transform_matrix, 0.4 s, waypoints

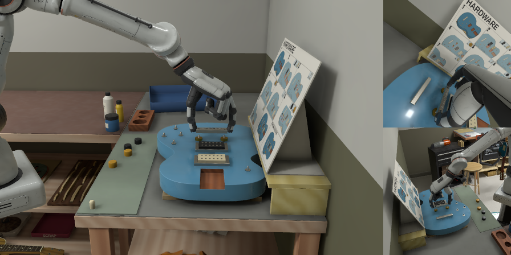R 650 -279 109, 0 0 -100, 80 -60 0, 60, tips 21 12 177, 21 123 178, 9 64 89, -14 60 80, -31 59 73. Base. Camera -5 -1145 512, 52 78 -35, 83 -56 0
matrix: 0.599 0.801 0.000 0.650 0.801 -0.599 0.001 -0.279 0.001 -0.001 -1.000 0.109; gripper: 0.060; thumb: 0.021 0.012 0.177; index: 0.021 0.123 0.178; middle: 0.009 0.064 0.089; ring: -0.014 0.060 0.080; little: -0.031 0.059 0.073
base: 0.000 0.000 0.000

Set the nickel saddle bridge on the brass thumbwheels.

matrix: 0.600 0.800 -0.001 0.650 0.800 -0.600 0.002 -0.277 0.001 -0.002 -1.000 0.105; gripper: 0.045; thumb: 0.022 0.026 0.176; index: 0.022 0.109 0.178; ring: -0.015 0.061 0.079; little: -0.030 0.059 0.073
